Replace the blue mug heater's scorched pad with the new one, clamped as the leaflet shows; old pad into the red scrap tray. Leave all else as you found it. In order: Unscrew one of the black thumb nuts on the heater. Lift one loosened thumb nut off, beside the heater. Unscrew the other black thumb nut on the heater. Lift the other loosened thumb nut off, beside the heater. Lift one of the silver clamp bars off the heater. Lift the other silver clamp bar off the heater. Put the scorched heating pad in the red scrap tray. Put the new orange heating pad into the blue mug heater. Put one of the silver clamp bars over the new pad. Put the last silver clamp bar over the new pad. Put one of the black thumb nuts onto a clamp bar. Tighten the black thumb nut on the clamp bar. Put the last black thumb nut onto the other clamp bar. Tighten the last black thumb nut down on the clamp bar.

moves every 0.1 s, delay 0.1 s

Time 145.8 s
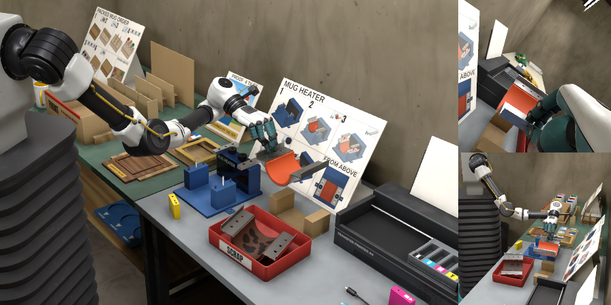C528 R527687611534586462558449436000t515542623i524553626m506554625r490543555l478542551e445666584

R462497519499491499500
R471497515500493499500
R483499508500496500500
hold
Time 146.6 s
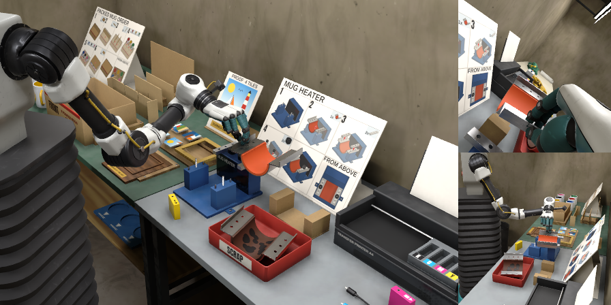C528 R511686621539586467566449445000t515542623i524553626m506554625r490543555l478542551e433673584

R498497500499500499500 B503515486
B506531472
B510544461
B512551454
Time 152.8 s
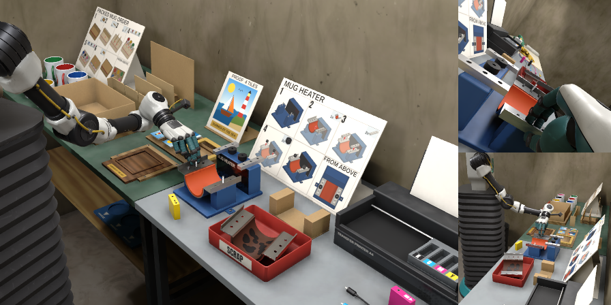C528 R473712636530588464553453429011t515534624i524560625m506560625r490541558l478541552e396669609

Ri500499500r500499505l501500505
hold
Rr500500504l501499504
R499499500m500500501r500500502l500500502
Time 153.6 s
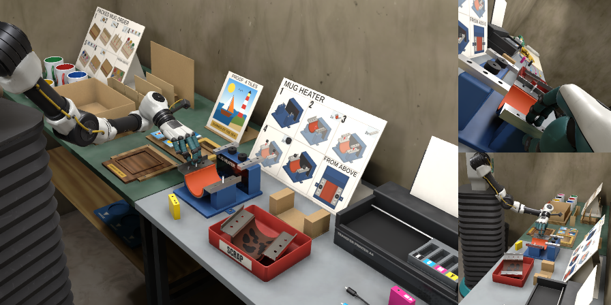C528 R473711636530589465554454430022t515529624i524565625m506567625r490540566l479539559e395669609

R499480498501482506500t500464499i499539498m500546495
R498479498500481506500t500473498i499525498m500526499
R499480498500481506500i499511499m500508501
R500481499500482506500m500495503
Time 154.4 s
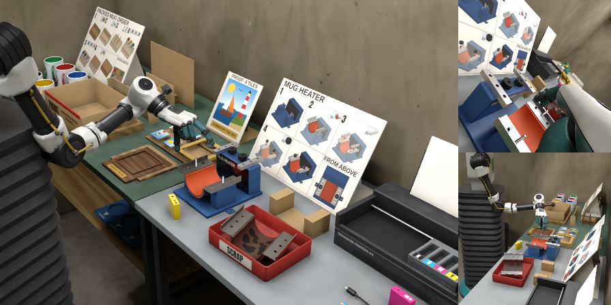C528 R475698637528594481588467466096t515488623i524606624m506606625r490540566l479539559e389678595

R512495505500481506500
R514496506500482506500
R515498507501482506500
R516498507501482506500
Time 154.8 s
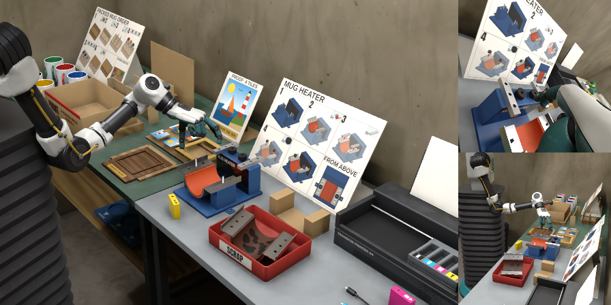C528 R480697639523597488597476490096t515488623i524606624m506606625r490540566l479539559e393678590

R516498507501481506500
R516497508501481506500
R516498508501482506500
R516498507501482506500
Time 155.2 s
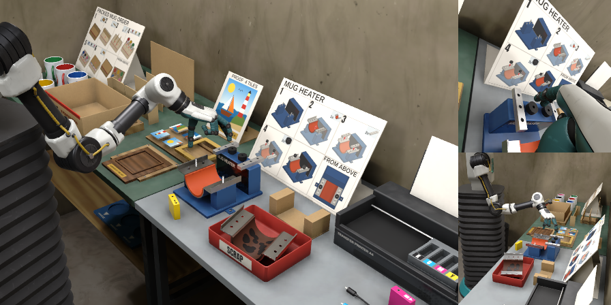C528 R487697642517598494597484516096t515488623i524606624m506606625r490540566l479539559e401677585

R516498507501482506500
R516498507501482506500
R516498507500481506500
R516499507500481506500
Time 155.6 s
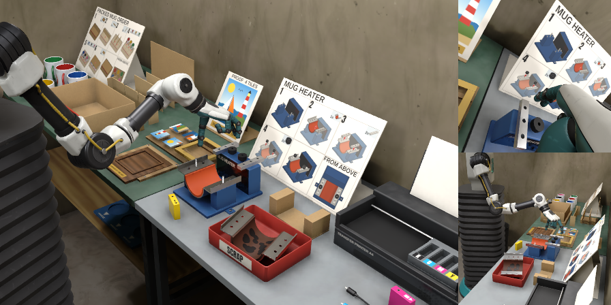C528 R494697645509600498591493540096t515488623i524606624m506606625r490540566l479539559e411673582

R513502506501482506500
R508505504501484506500
R503504501501489504500
hold
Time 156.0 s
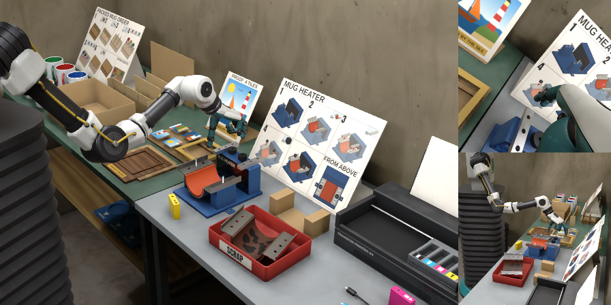C528 R498699648500600499579500561096t515488623i524606624m506606625r490540566l479539559e420668580

hold
hold
hold
hold
hold
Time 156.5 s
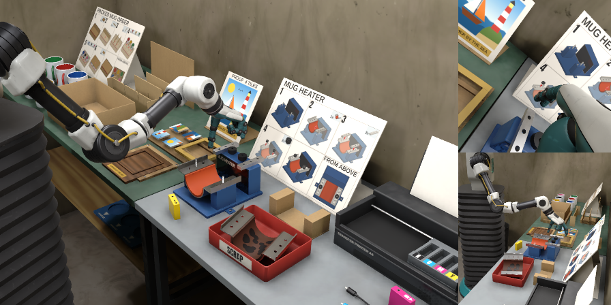C528 R498699648500600500578500563096t515488623i524606624m506606625r490540566l479539559e421667580

R498499500
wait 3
R499498500
hold
Ri499500500m500497500
Ri497500500m499480497
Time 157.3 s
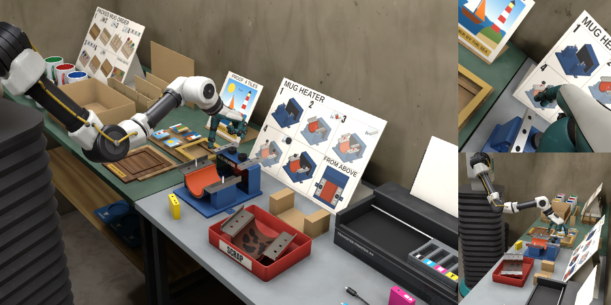C528 R498700648500600500578500563096t515488623i524606624m506606625r490540566l479539559e421667580

Ri494500500m498452483
Ri493499500m500444459
Ri495499500m501461455
Rm502485467
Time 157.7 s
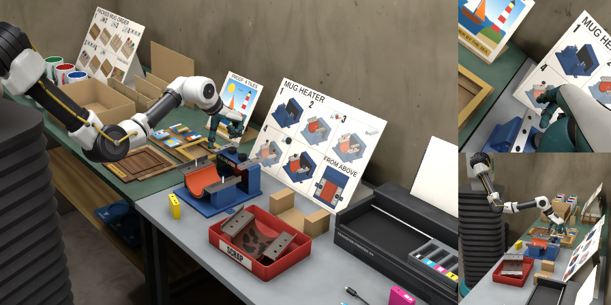C528 R498700648500600500578500563075t515488623i517606624m505551597r490540566l479539559e421667580

Ri499500500
Rm500499495
hold
hold
hold
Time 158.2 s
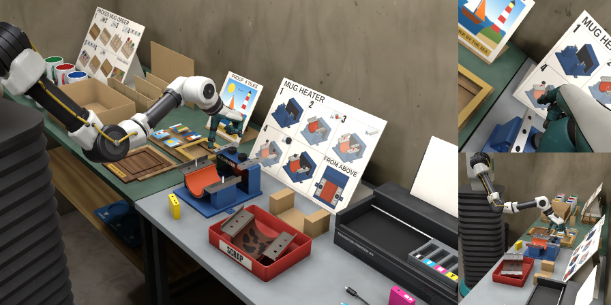C528 R498700648500600500578500563071t515488623i515605624m506543574r490540566l479539559e421667580

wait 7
R499502501
R499506501
R499509501
R499509500
R499508500
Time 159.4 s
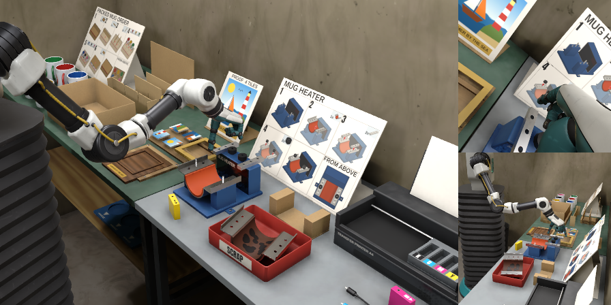C528 R499702648500600500578500563071t515488623i515605624m506543574r490540566l479539559e421667580

R498507499
hold
hold
hold
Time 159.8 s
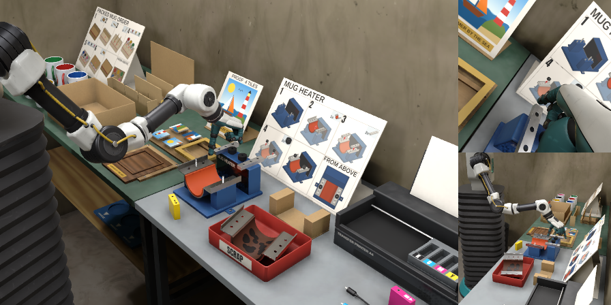C528 R498706648500600500578500563071t515488623i515605624m506543574r490540566l479539559e420668580

Rt500510502i500489502
hold
Rt500509501i500493501
Rt500502500i500499500
Rt500510502i500490502m500500499r500500499l500500499
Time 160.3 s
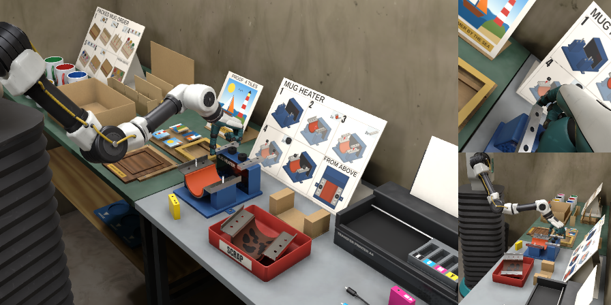C528 R498706648500600500578500563061t515495624i515598625m506543574r490540566l479539559e420668580

Rt500519502i500480502m500500497r500500497l500500497
Rt501525502i501475502l501500497
Rm500500497r500500497
Rt501525501i501475501m500500497r500500497l501501498
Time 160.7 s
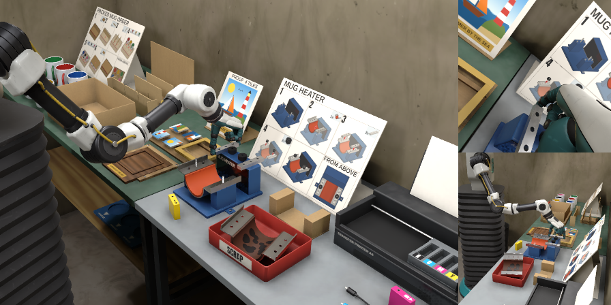C528 R498706648500600500578500563059t515496625i515596626m506544572r490540563l479539557e420668580

Rm500500497l500500498
Rm500500497r500500497l500500498
Rm500500497r500500497l500500498
hold
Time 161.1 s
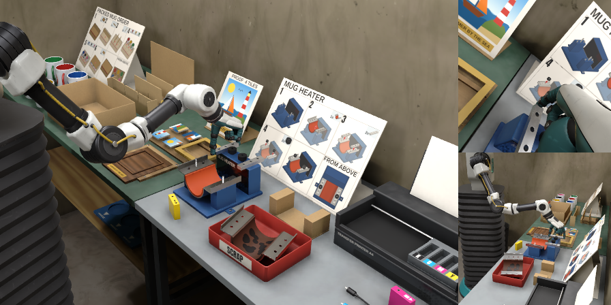C528 R498706648500600500578500563058t515496625i515596626m506544568r490540560l479540554e420668580

R499497500m500500497r500501498l500501498
R499496500
R498494500
R497488499m500501498r499501499l500501499
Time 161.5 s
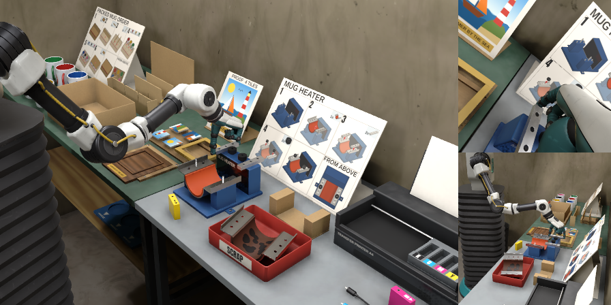C528 R498705648500600500578500563058t515496625i515596626m506544564r491541558l479541552e420668581

R493483496
R482485488
R470492479500501500500t500525501r500501499
R462497473
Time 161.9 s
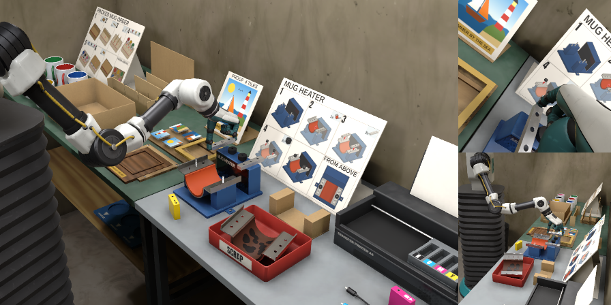C528 R494701645500600500578500563059t515496625i515596626m506545563r490541557l478542552e419669577

R460498472
R463498475
R470500480
R481504488
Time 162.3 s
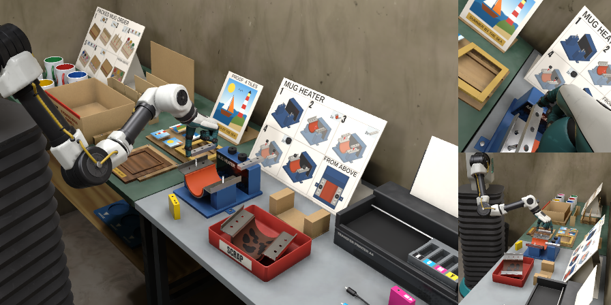C528 R479700635500600500578499562059t515496625i515596626m506545563r490542556l478542551e413673560

R490507494
R496505499
hold
hold
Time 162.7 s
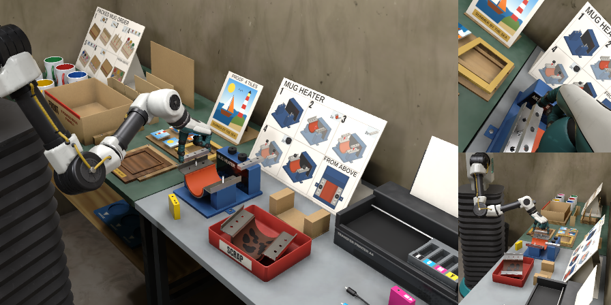C528 R476703632500600500578500562059t515496625i515596626m506545563r490542556l478542551e410674554

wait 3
R500499501
hold
hold
R499498501
hold
hold
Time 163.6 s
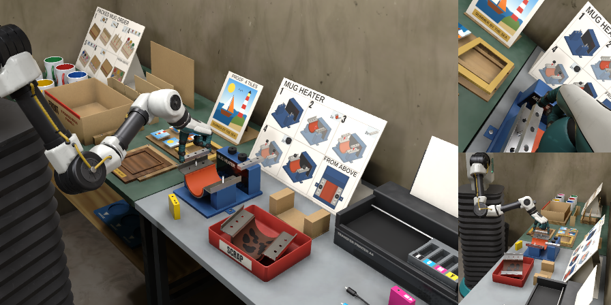C528 R476703632500600500578500562059t515496625i515596626m506545563r490542556l478542551e410674554

R499500501
R499502501
R499504501
R499505500
R499506500
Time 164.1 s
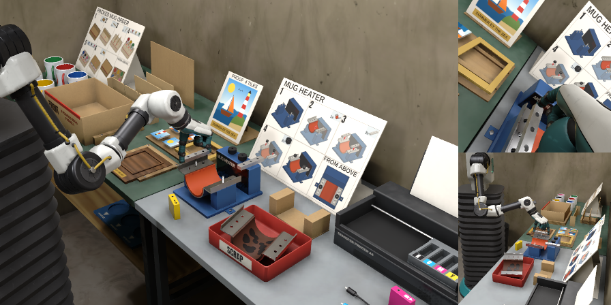C528 R476704633500600500578500562059t515496625i515596626m506545563r490542556l478542551e410674555

R499505501
hold
hold
R499498500
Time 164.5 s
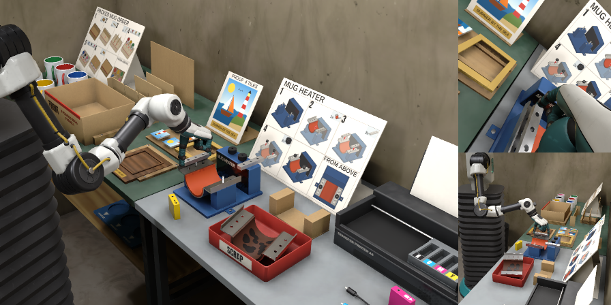C528 R476707633500600500578500562059t514496625i515596626m506545563r490542556l478542551e408675555

hold
hold
R499503500
R499508500
R499510500
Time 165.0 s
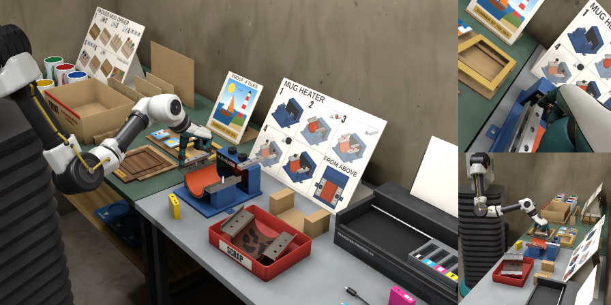C528 R476707633500600500578500562059t514496625i515596626m506545563r490542556l478542551e408675555

R499509501
hold
hold
hold
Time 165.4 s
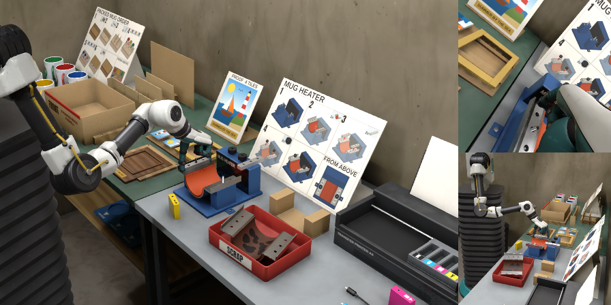C528 R476711633500600500578500562059t514496625i515596626m506545563r490542556l478542551e407675556

Rt500512501i501488501
Rt500501500i500499500
Rt500498500i500502500
Rt500496500i500504500
Rt500493499i500507499m500499503r500499502l500499501
Ri500507498m500500506l500498504
Rt501497499m500500506r500499506l500499503
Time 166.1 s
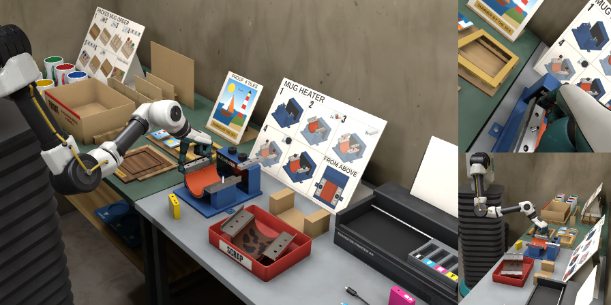C528 R476711633500600500578500562067t514491624i515601625m506544563r490542557l478541552e407676556

Rm500500506r500499504l501498503
Rm500500505l501499504
Rm500499505r500500502l501499504
Rr500500502l500501503
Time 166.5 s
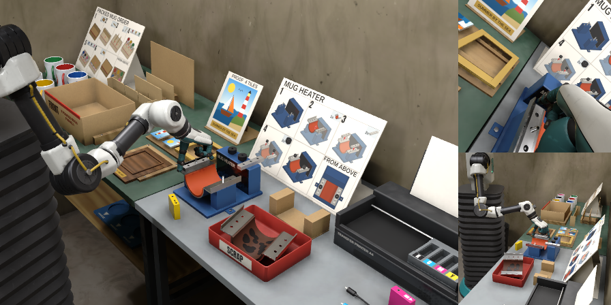C528 R476711633500600500578500562071t515488623i515605624m506544571r490540562l479539556e407676556

Rr500500502l500500502
Rr500500502
Rr500500502
Rr500500502
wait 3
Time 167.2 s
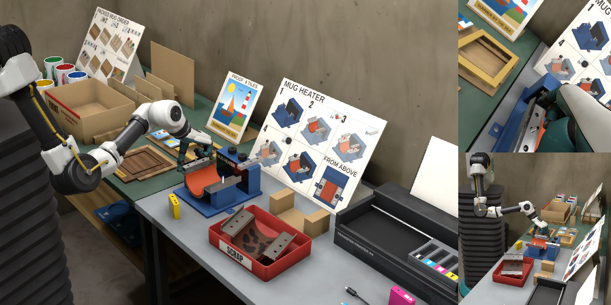C528 R476711633500600500578500562071t515488623i515605624m506543574r490540566l479539560e407675556

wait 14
R499483501
R501469500
R512463498
R525469495
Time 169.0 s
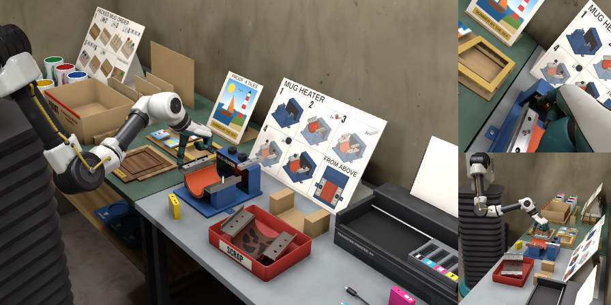C528 R477703632500600500578500562071t515488623i515605624m506543574r490540566l479539560e409674555

R540479493
R549491491
R552498490
R552499490
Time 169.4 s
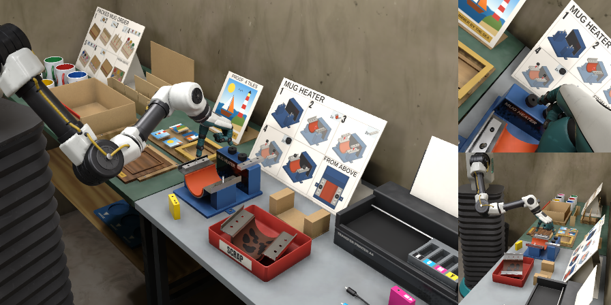C528 R493697629499600500578501562071t515488623i515605624m506543574r490540566l479539560e422666554

R549499491
R545499491
R533503494
R520506496
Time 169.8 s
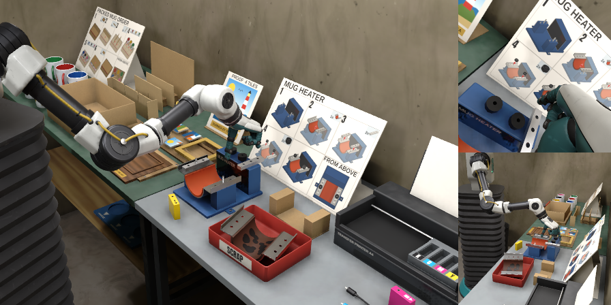C528 R513697625499600500578501562071t515488623i515605624m506543574r490540566l479539560e431659560

R507506498
R501501499
hold
hold
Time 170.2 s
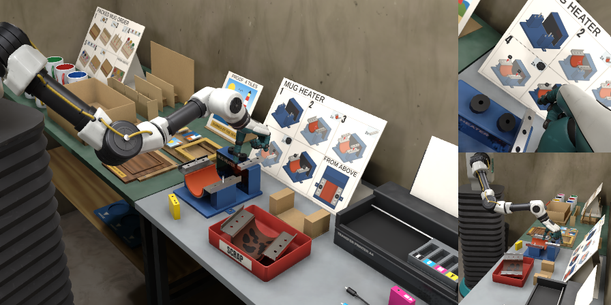C528 R517700625500600500578500562071t515488623i515605624m506543574r490540566l479539560e433658563

hold
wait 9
R499502501
R499507501
R499509501
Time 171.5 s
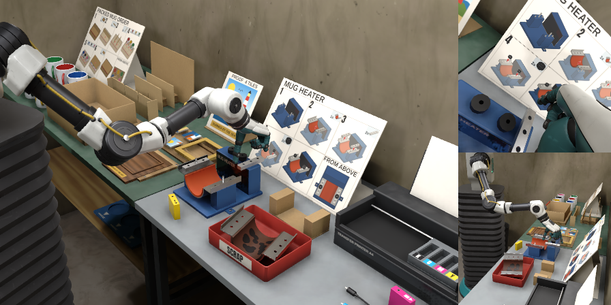C528 R517700625500600500578500562071t515488623i515605624m506543574r490540566l479539560e432658563

R499508500
R499507500
R499507500
hold
